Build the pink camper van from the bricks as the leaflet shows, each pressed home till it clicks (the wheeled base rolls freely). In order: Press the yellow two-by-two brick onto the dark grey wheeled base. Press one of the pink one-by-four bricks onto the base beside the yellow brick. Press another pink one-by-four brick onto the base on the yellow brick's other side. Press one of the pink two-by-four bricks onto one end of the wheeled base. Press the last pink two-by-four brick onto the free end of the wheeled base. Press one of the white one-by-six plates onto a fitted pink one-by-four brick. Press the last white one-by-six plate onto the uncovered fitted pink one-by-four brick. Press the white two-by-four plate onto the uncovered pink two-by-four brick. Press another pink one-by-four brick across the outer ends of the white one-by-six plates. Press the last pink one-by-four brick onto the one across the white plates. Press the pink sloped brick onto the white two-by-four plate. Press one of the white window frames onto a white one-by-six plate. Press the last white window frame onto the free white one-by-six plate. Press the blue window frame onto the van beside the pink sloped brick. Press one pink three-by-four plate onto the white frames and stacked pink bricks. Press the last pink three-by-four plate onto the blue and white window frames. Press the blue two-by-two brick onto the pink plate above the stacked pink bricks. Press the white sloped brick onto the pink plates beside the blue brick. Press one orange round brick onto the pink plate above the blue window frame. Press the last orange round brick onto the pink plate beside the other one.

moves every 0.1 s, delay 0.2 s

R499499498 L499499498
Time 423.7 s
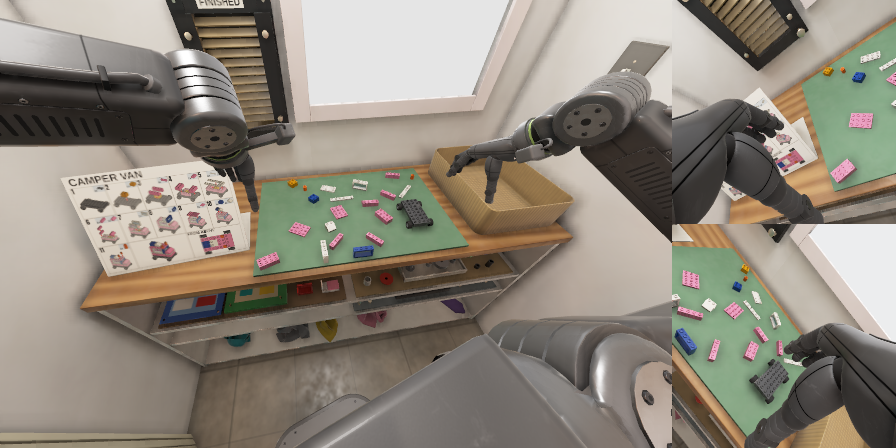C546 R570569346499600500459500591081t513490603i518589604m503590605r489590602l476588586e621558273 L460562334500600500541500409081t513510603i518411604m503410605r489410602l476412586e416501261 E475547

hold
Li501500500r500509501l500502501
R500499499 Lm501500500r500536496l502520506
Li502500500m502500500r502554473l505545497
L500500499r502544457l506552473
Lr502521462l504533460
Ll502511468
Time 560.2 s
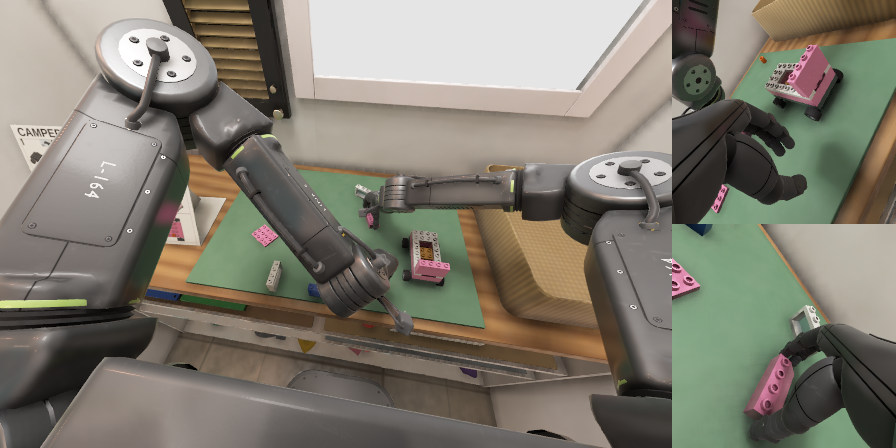C551 R527627361500600500480500598066t513500605i520579606m505579606r492534556l482533550e586547299 L522606299500600500441500419028t513481604i520441605m506440605r492466556l482468550e455523317 E508551

Rt500499500i500497500m500500499
Ri500497500
Rt499501500i500502500m500500499
Rt500520499i499494500m500491499r500500498l500500499
Rt502538494i499484499m500482497l500500498
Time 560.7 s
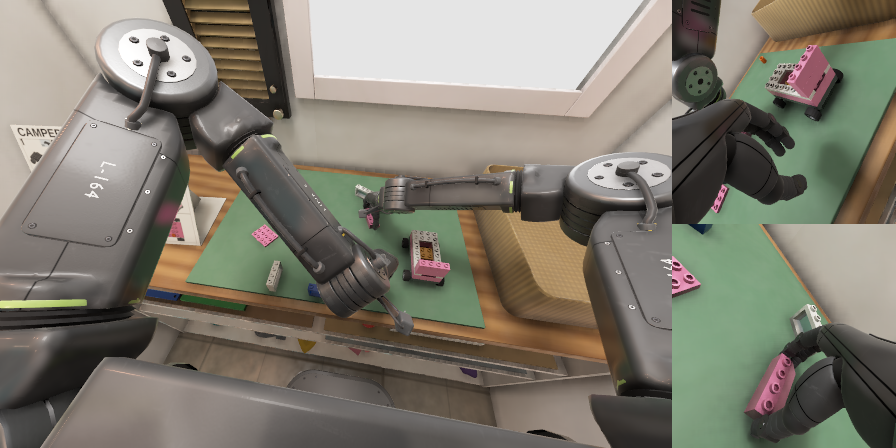C551 R527627361500600500480500598062t513501605i520575606m505576605r492534556l482533550e586547299 L522606299500600500441500419028t513481604i520441605m506440605r492466556l482468550e455523317 E508551

R500497499t504548486i498475497m499475494r500500497l501500498
R500490499l501500498
R500481498t504547485i498474497m499474494r500500498l501500498
R504471495500495500500r500500498
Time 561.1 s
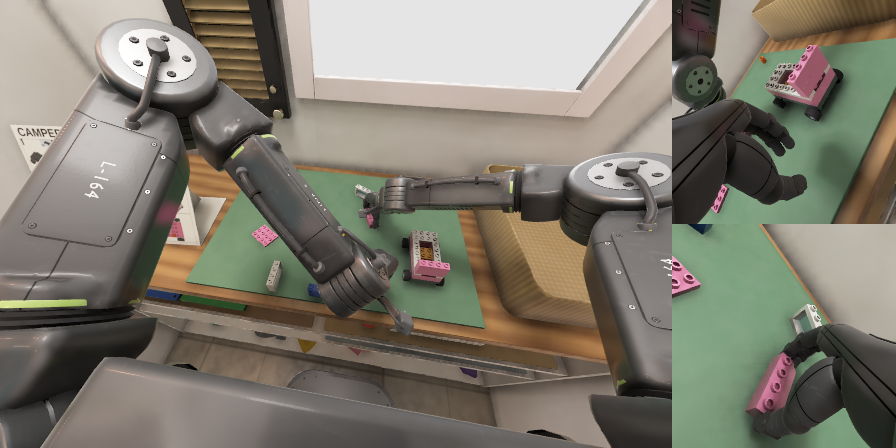C551 R527627361500600500480500598057t513505605i520575606m506575605r492534554l482533549e586547299 L522606299500600500441500419028t513481604i520441605m506440605r492466556l482468550e455523317 E508551

R510464490500488500500r500500498l500500498
R519463483500478501500e529470479
R526467476499470500500r500500498l500500498e534470473 L500500500
R531473472499465500500 L500500510
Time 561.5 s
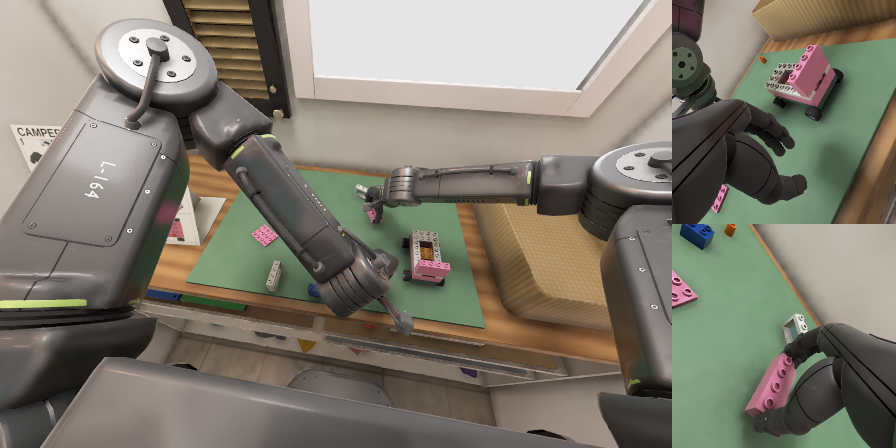C551 R528619360500600500475500597057t513505605i519575606m505575605r492534551l483533547e589542296 L522606299500600500441500419028t513481604i520441605m506440605r492466556l482468550e455523317 E508551

R533478471499463500500 L500501522
R533482471500462501500t503547485r500501498l500501499 L500502537
R533486471500461501500 L500502548e478501501
R532490471500461501500 L499503557e479501500
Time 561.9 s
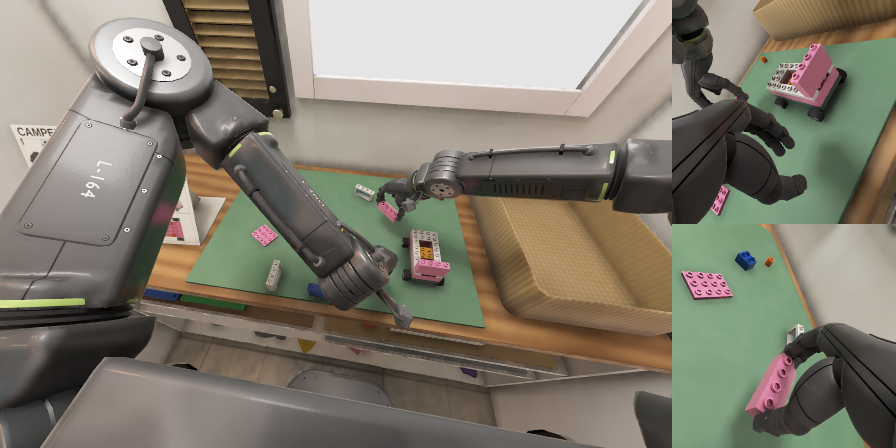C551 R538609352501600500441501581057t513505605i519575606m505575605r492533550l482533545e601533287 L522606303500600500441500419028t513481604i520441605m506440605r492466556l482468550e453523318 E508551

R532494471500462501500 L499503562e482502500
R529499473499465501500r500501499l500501499 L499503564e487504501
R525504477499470501500 L499502566e493505501
R518510482499477500500 L500503566e498506502
